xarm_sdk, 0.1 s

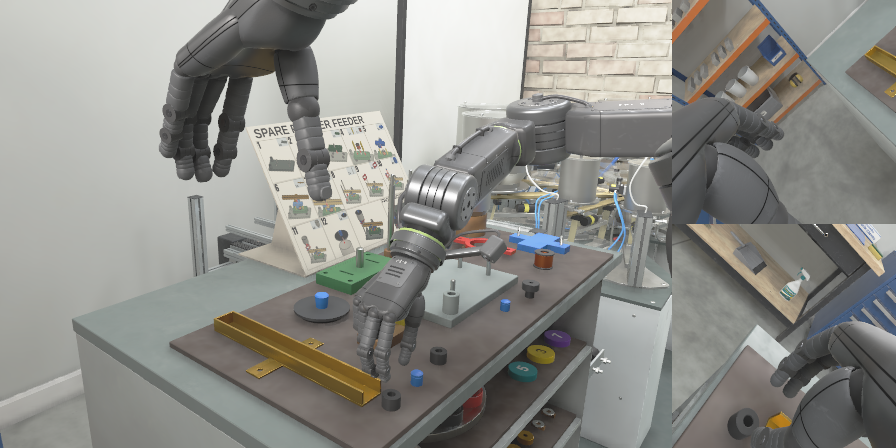R 355 226 65, 0 6 -100, -1 100 6, 32, tips 13 17 105, 20 62 105, 5 62 105, -9 34 56, -18 33 50. L 300 455 324, 0 0 -100, -100 0 0, 81, tips 13 10 103, 18 -89 104, 3 -90 105, -11 -90 102, -24 -88 86. Base. Camera 29 688 397, 64 -71 -29, -75 -67 0
right.set_servo_cartesian([355.4, 226.3, 64.9, 176.5, -0.1, -179.6])
right.set_gripper_position(338)
right.move_thumb(12.9, 17.1, 104.6)
right.move_index(19.6, 61.7, 105.2)
right.move_middle(5.4, 61.7, 105.3)
right.move_ring(-8.7, 33.8, 55.6)
right.move_little(-18.2, 33.0, 50.4)
left.set_servo_cartesian([299.7, 454.7, 323.9, 179.8, 0.1, -90.0])
left.set_gripper_position(850)
left.move_thumb(12.6, 10.4, 103.3)
left.move_index(17.7, -89.1, 104.2)
left.move_middle(3.3, -89.6, 105.2)
left.move_ring(-10.6, -90.1, 102.1)
left.move_little(-23.7, -87.9, 85.7)
base.move(0.0, 0.0, 0.0)

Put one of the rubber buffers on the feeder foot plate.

right.set_servo_cartesian([354.8, 226.0, 40.8, 176.5, -0.1, -179.7])
right.set_gripper_position(340)
right.move_thumb(12.8, 16.9, 104.6)
right.move_index(19.6, 61.4, 105.9)
right.move_middle(5.4, 61.9, 105.3)
right.move_ring(-8.8, 33.9, 55.4)
right.move_little(-18.0, 33.0, 50.5)
left.set_servo_cartesian([299.9, 454.6, 324.0, 179.8, 0.0, -90.0])
base.move(0.0, 0.3, 0.0)
